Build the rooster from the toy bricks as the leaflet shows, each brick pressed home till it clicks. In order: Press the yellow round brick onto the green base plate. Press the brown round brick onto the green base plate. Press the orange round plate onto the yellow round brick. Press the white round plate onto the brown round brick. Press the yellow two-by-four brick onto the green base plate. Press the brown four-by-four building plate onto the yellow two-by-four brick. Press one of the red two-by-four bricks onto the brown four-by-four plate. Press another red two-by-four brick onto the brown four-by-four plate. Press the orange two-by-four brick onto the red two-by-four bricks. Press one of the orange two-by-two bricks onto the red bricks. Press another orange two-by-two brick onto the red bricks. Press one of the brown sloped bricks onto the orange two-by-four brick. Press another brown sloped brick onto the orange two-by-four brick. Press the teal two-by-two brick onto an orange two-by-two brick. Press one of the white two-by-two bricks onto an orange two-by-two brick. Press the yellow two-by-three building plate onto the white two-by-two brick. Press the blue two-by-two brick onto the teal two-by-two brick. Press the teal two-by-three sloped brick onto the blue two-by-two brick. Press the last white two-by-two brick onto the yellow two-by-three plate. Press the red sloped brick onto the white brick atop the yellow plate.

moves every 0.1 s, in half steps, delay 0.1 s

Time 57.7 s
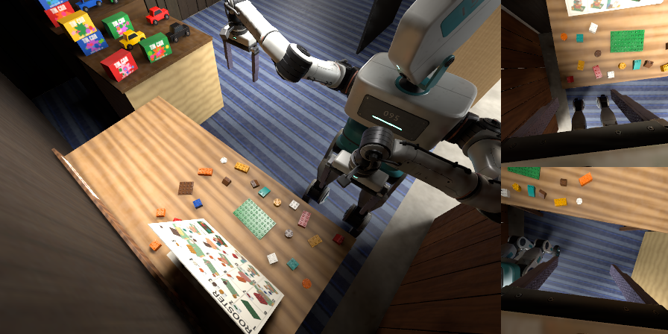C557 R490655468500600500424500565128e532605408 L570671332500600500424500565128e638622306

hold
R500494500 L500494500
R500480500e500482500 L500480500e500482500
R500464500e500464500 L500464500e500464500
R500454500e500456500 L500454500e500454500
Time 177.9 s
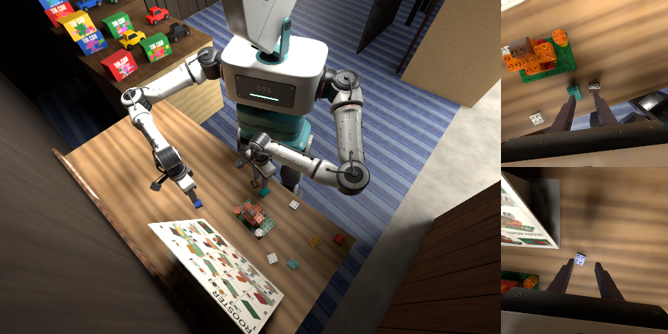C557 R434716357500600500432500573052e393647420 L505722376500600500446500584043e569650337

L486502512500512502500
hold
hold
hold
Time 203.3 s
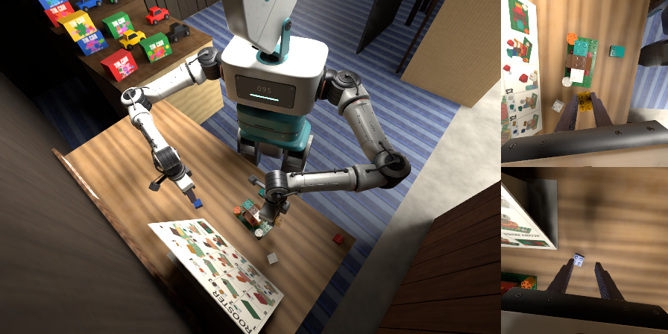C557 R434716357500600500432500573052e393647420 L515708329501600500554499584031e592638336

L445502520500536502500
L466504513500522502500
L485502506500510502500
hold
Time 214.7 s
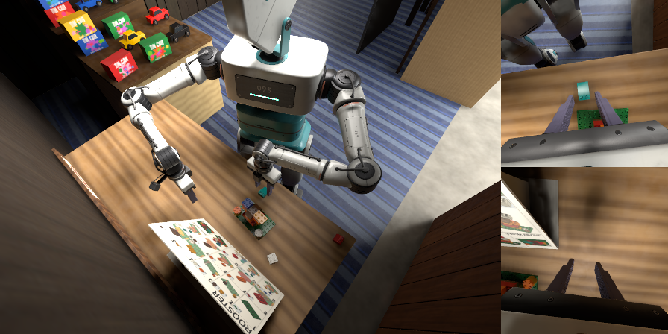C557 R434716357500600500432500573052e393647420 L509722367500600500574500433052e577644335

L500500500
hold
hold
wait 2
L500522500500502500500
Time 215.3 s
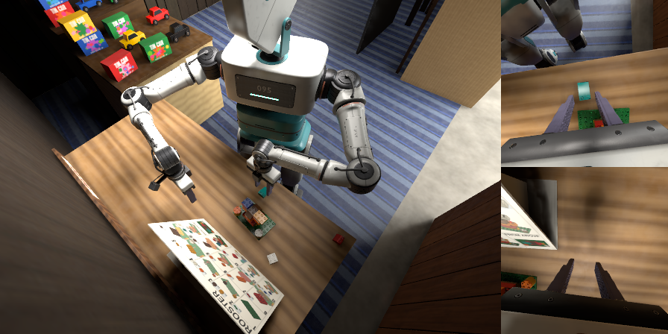C557 R434716357500600500432500573052e393647421 L509722367500600500574500433052e577644335

L500542500
L500542500
L500528498
L498518500
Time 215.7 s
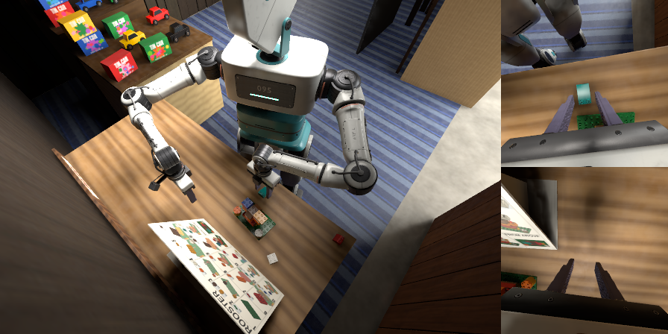C557 R434716357500600500432500573052e393647421 L509730367500600500573500432052e576648336

L500512500500500500460
L500506500500500500460
L500502498500500500460
L500500500
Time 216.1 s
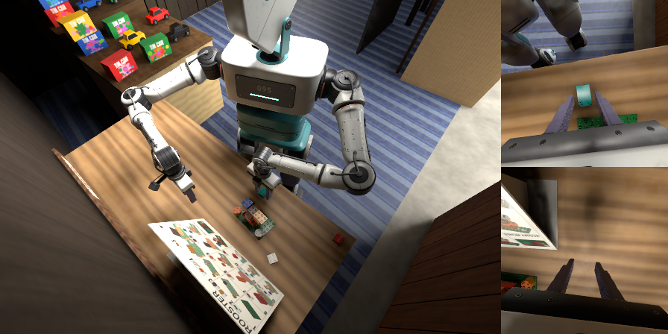C557 R434716357500600500432500573052e393647421 L509732367500600500573500432052e576650337

L500498500500500500460
L500498500500500500490
L500496500500498500490
L500478500500492500490
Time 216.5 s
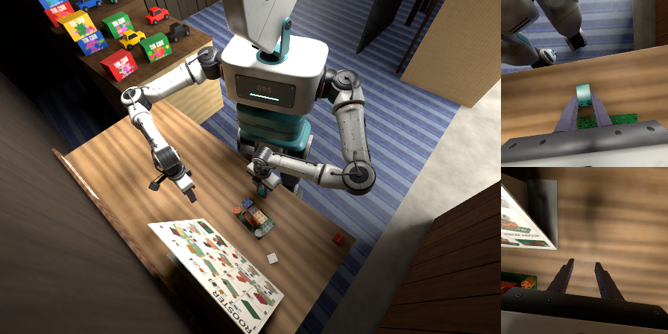C557 R434716357500600500432500573052e393647421 L509732367500600500573500432030e576650337

L499456496500480500500
L496436491500458500500
L491426490500436500500
L488422485500428500500
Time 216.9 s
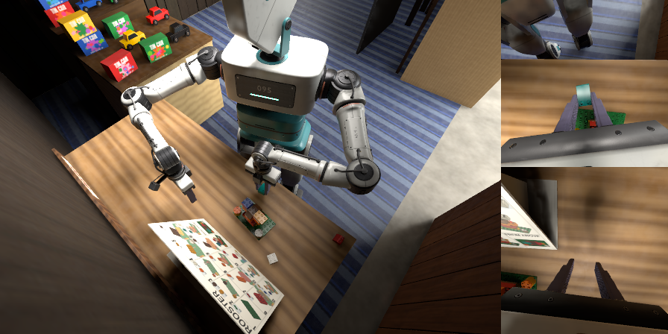C557 R434716357500600500432500573052e393647421 L508721366500600500587500451030e577646336

L485424481500428500500e492460494
L481426474500428500500e489462497
L475432467502428500500e485466498
L468456455500426500500
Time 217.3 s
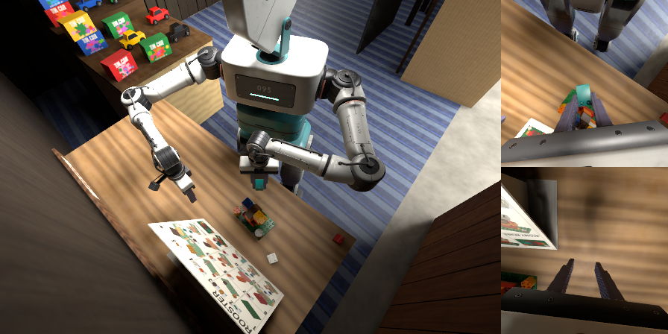C557 R434716357500600500432500573052e393646421 L505704361500600500600500504030e576639335

L461480444500428498500
L459496442500434500500
L462510448498440500500
L474514461498456500500
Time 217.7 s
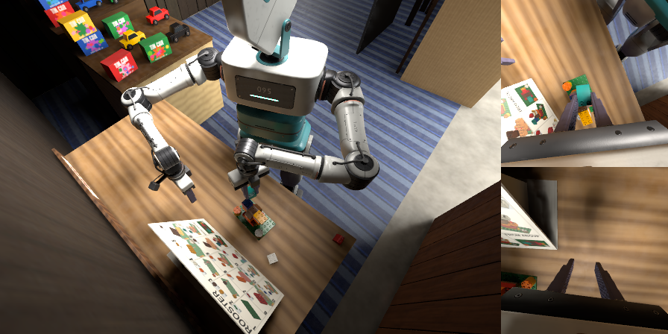C557 R434716357500600500432500573052e393647421 L497700350501600501587499549030e571635335

L484510477498474500500
L493506489499488502500
hold
L500500500
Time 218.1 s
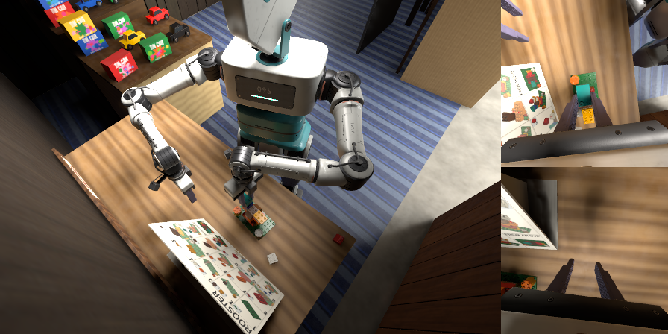C557 R434716357500600500432500573052e393647421 L493702345500600500573500568030e568637335

hold
hold
L500500500
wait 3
L502502500
L502502501500502500500
L502506501
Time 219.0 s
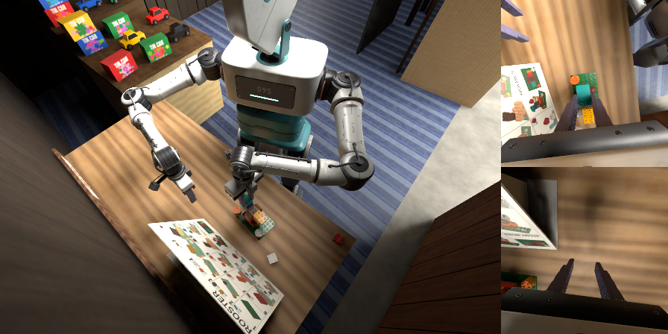C557 R434716357500600500432500573052e393647421 L494702345500600500573500568030e568637335

L502512500
L502516500
L502516500
L502518500
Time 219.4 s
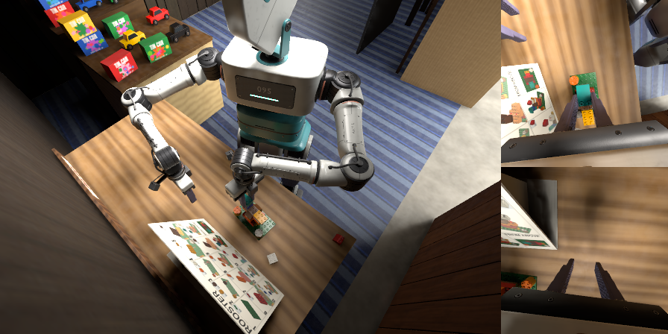C557 R434716357500600500432500573052e393647421 L494704345499600500574501568030e569638335

L504522499
hold
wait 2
L502510500
L500502500500500498521
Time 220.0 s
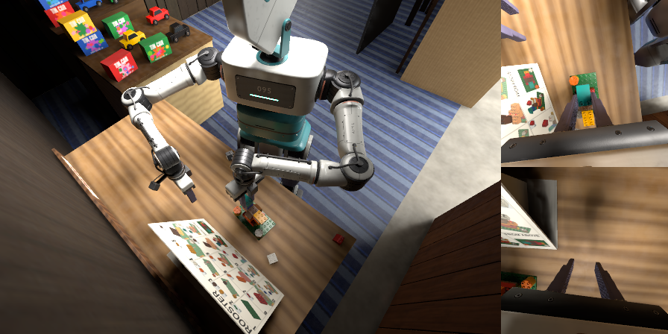C557 R434716357500600500432500573052e393647421 L494705345499600500574501568030e569639335

L500500500
hold
hold
hold
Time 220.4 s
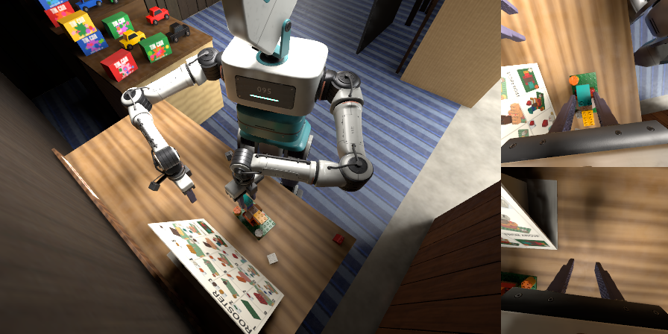C557 R434716357500600500432500573052e393647421 L494705345500600500574500568052e568638335

hold
L500496500
L500476500
L503458495500498500500
L512456474500484500500
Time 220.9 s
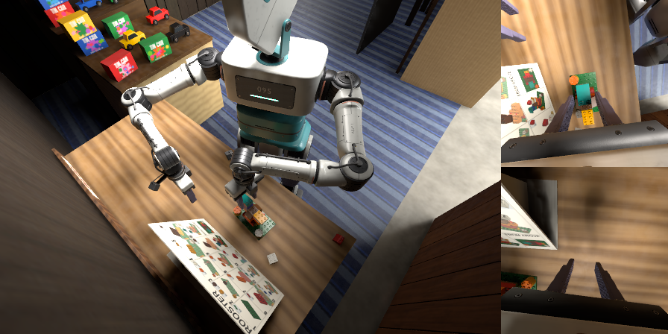C557 R434716357500600500432500573052e393647421 L494703345500600500574500568051e568637335

L524466448502468500500
L537482418502452500500e543482497
L548498397500440500500
L551520392498434500500
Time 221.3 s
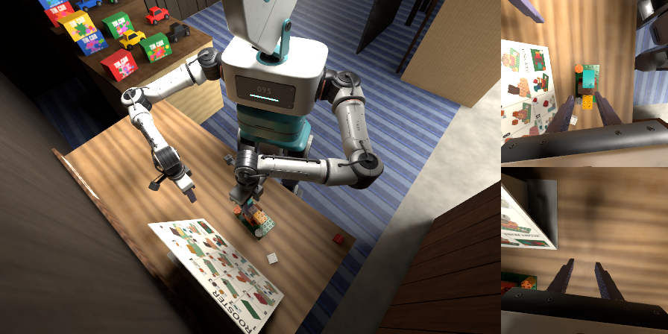C557 R434716357500600500432500573052e393647421 L499695334500600500557500582051e574633334

L550540396500432500500
L544562406500432500500
L539580418498434500500
L531586436498440499500
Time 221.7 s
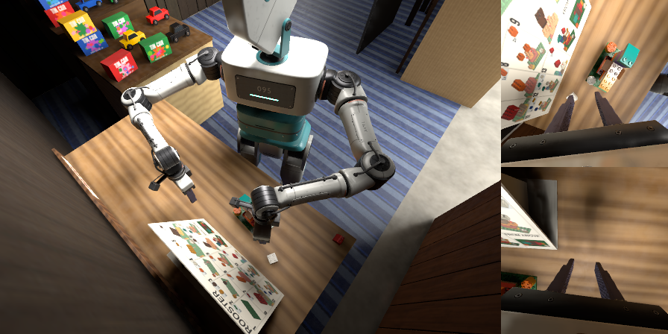C557 R434716357500600500432500573052e393647421 L510703311500600501509499600051e581637335

L523582451498446499500
L512562468498462500500
L508538482498478500500e499508502
L504516491498490500500e496500499
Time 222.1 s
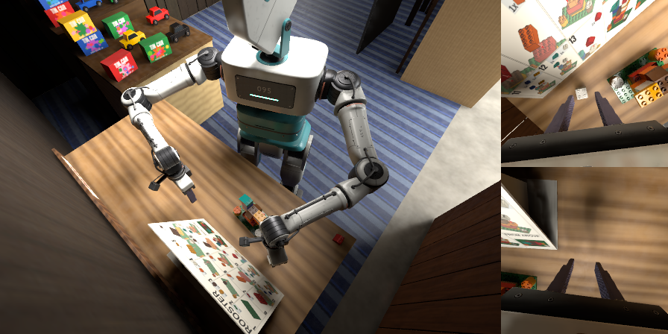C557 R434716357500600500432500573052e393647421 L515720300500600501470499595051e581645336

hold
hold
hold
hold
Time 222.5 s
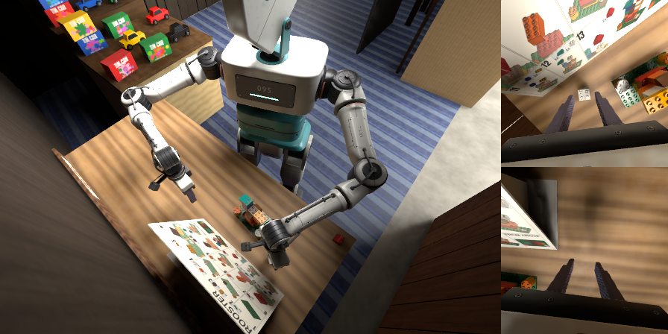C557 R434716357500600500432500573052e393647421 L516722299500600500465500594051e580645336

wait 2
L500522500
L502544500
L502544500
L501530498
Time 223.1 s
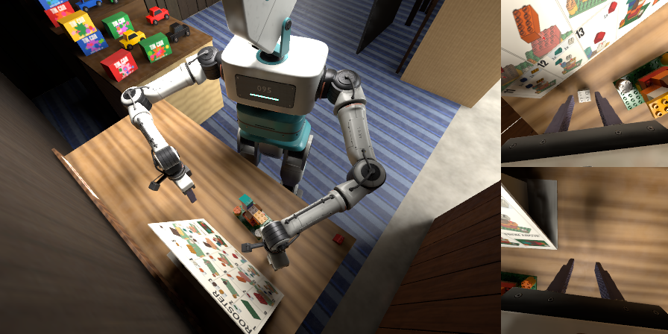C557 R434716357500600500432500573052e393647421 L516727299500600500465500594051e580647336

R500500500 L500518500
L500510500500500500460
L498504500500500500460
L498502500500500500460
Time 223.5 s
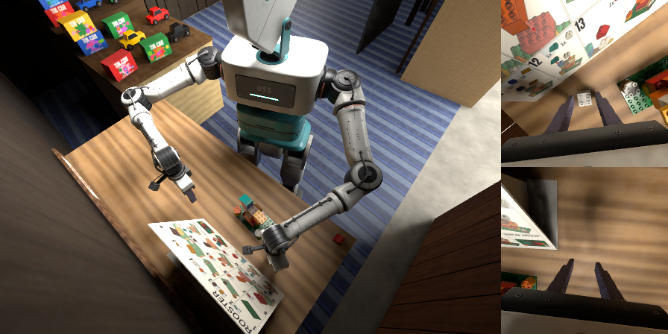C557 R434716357500600500432500573052e393647421 L516732299500600500465500594051e579650337

L500500500500500500463
hold
hold
L500496500
L499474502500508500500
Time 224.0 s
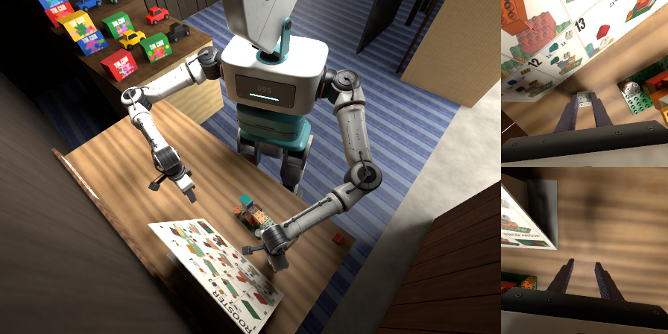C557 R434716357500600500432500573052e393647421 L516732299500600500465500594030e579650337

L498448509500520500500
L493422522500540500500
L487406536500560500500e513454493
L484404550502570500500e509450494
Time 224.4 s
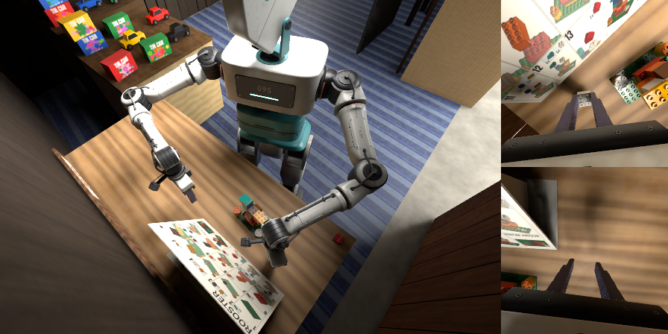C557 R434716357500600500432500573052e393647421 L515721301500600500481500598030e582645336

L482412560501572498500e503452495
L478424574502570500500
L472440584502570500500
L470464586502566500500
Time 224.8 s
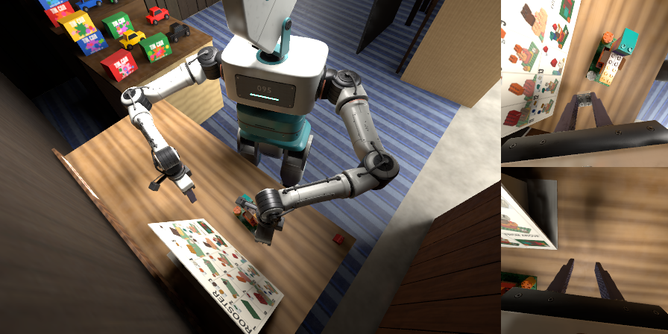C557 R434716357500600500432500573052e393647421 L511702314500600500535500594030e583635335

L471486582500556500500
L478498561500540500500
L487502538502526500500
L494502518
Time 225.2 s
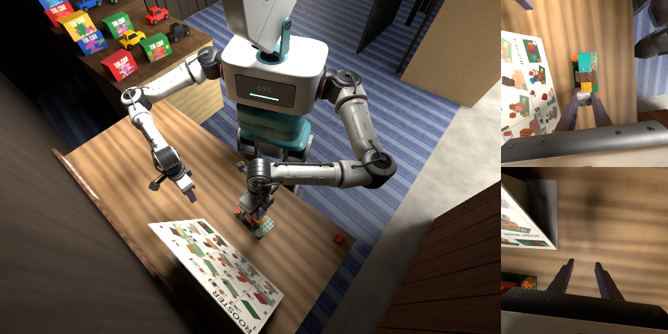C557 R434716357500600500432500573052e393647421 L505697331500600499570501571030e580634335

hold
hold
hold
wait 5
L500524500
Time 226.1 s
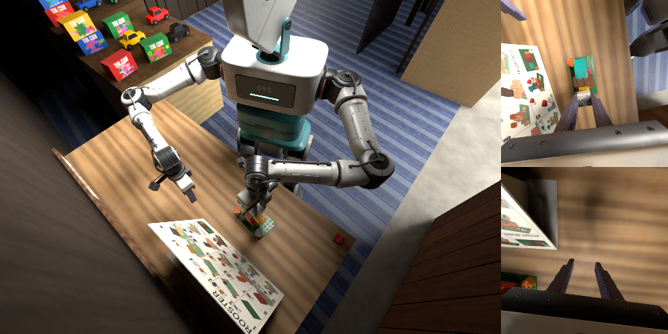C557 R434716357500600500432500573052e393647421 L504697333500600500573500568030e579634334

L500544500500502500500
L502540500
L500526500
L500518500
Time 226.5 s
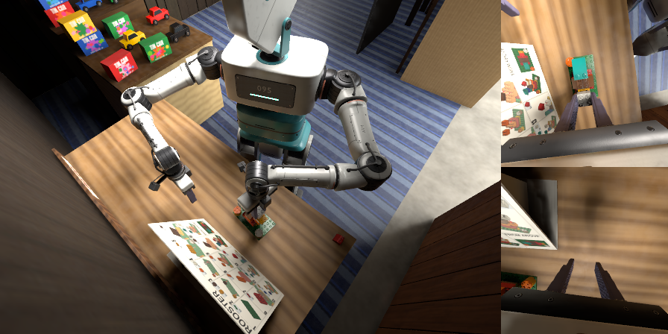C557 R434716357500600500432500573052e393647421 L504704333500600500574499567030e579637335

L500516500
L500516500
L500516502
L500520502
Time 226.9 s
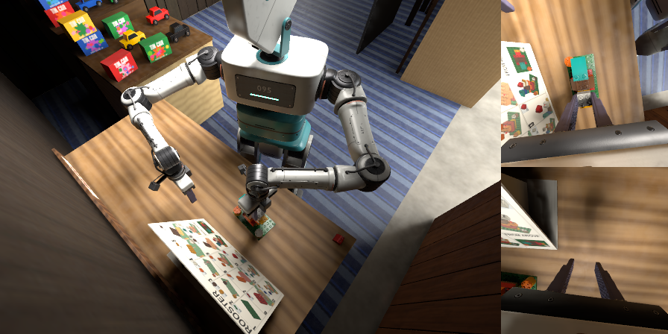C557 R434716357500600500432500573052e393647421 L504707333500600500574500567030e579639335

L500522502
L500520502
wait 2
L500510500
L500502500502500500521e504490499
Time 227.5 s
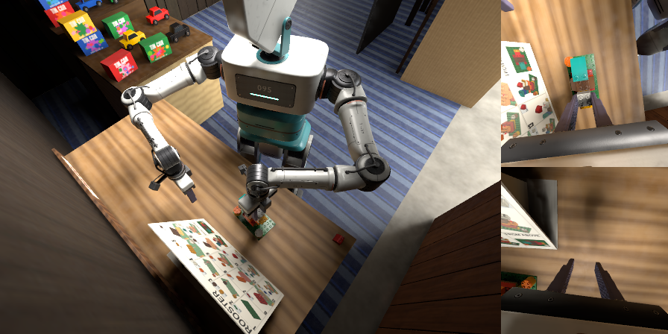C557 R434716357500600500432500573052e393647421 L504708333500600500574500567030e579640335

L500500500e502494500
hold
hold
hold
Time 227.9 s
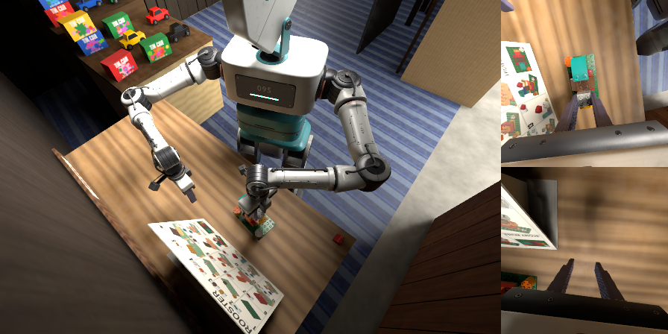C557 R434716357500600500432500573052e393647421 L504708333500600500574500567036e579639335

hold
L500496500
L500476500
L504458499
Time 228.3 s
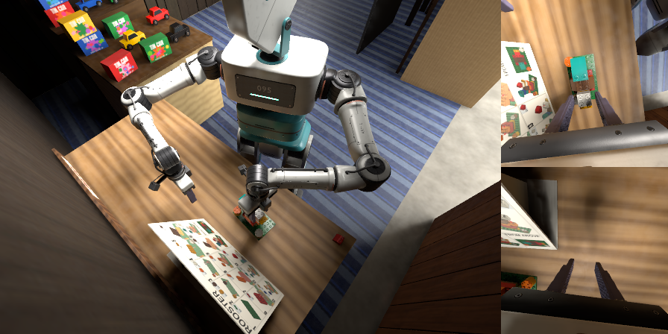C557 R434716357500600500432500573052e393647421 L504708333500600500574500567051e579639335

L528464495498498499500
L559484487
L590510479497498497500
L613530473495496495500e600502520
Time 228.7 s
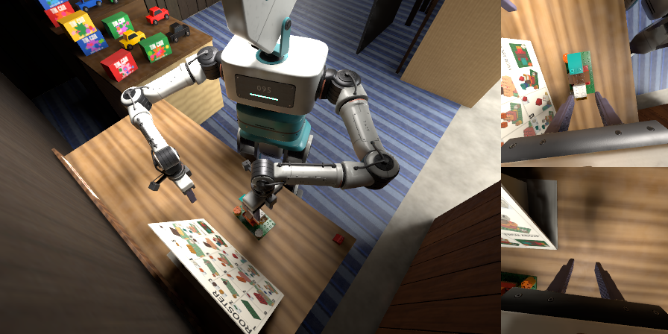C557 R434716357500600500432500573052e393647421 L511701332501600499573500568051e585636335

L621538473495494495500
L621538473497494495500
L621538473497496495500
L621538473494496493500
